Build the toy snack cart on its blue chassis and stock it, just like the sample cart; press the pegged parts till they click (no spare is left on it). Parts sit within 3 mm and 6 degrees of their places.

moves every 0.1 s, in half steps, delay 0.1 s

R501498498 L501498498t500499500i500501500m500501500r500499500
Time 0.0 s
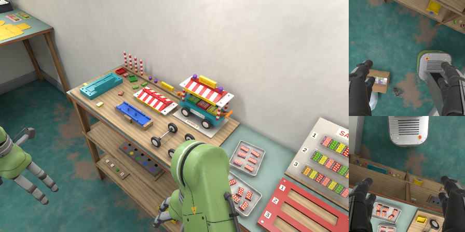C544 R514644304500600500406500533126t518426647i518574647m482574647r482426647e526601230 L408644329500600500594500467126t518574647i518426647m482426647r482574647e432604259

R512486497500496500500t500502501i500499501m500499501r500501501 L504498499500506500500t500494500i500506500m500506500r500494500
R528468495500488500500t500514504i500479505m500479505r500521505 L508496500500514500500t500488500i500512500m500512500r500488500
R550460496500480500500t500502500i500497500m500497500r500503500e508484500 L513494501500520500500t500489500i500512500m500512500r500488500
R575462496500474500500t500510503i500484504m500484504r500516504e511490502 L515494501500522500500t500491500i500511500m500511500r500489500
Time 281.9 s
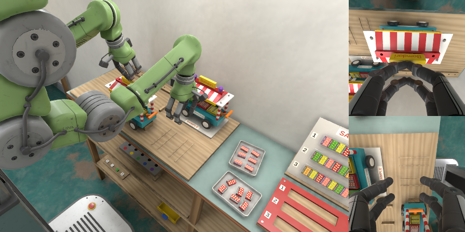C544 R513644402500600501436500423051t519467646i518533647m482534647r482467647e460598349 L464627438520595524423500563000t518504646i518494646m482495646r482505646e383596403

L496534499i500549455
L496534501t501465472r500452453
hold
hold
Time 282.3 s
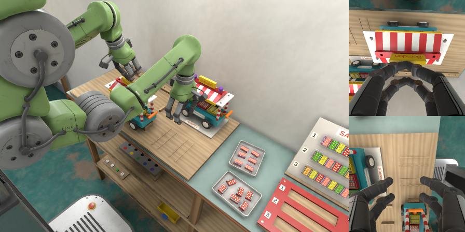C544 R512644402500600501436501423051t519467646i518533647m482534647r482467647e460598349 L464627437520595524423501563000t518503644i518495645m482495646r482504646e383596403

L496520501
L497508503
L499496502
L499480502t501466473i500548456m500548454r500452454
L499456506501498498500t500476483i500538471m500538469r500463470
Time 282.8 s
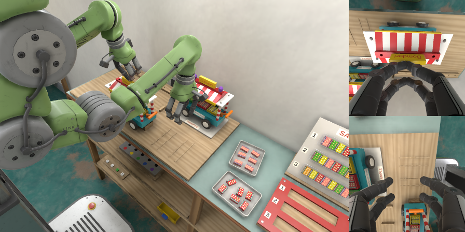C544 R513644402500600501436500423051t519467646i518533647m482534647r482467647e460598349 L464627438519595523423500563000t518503644i518494645m482495646r482504646e384596403

L502444518501494498500t500499497i500510493m500510492r500491492
L512460551502488500500t500516502i500487501m500486500r500514500
L522484583502484500500t500517502i500484502m500483501r500517501
L526508599502482500500
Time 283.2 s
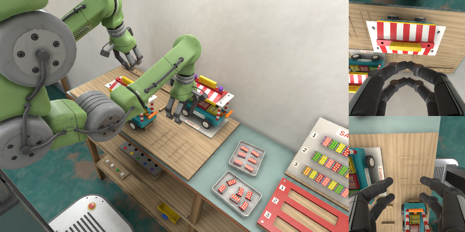C544 R513644402500600501436500423051t519467646i518533647m482534647r482467647e460598349 L465619441519595525421500561000t518506645i518495644m482495645r482505645e388591405

L526528601502482500500
L526540599502482500500i500496500
L522548593501482498500m500499500
L521554588503484497500
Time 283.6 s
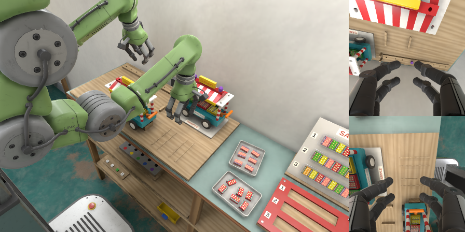C544 R513644403500600501436500423051t519467646i518533647m482534647r482467647e460598349 L472623465514595527412499548026t518521647i518479647m482479647r482521646e399591414

L520558586503484497500
L520564584503482497500
L519572580503482497500
L520578573504484499500
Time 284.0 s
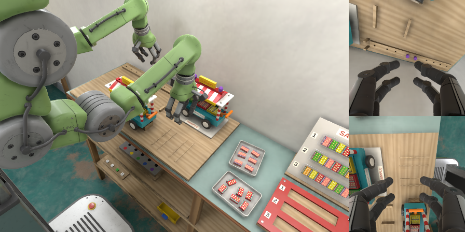C544 R513644402500600501436500423051t519467646i518533647m482534647r482467647e460598349 L478636484511595529407499537027t518522647i518478647m482479647r482521646e408592424

L518582568504484499500
L513586556503482497500
L508588543503484497500
L506578525503488497500
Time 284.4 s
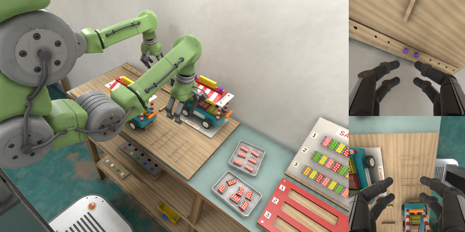C544 R513644403500600501436500423051t519467646i518533647m482534647r482467647e460598349 L482654499507595532403499524027t518522647i518478647m482479647r482521646e416592433

L503560512503490497500
L499534502
hold
hold
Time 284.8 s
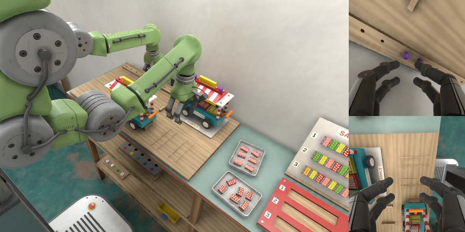C544 R513644403500600501436500423051t519467646i518533647m482534647r482467647e459598348 L483667503505594533401500517027t518522647i518478647m482479647r482521646e419594436

hold
L500514498
L500528500
L500532500
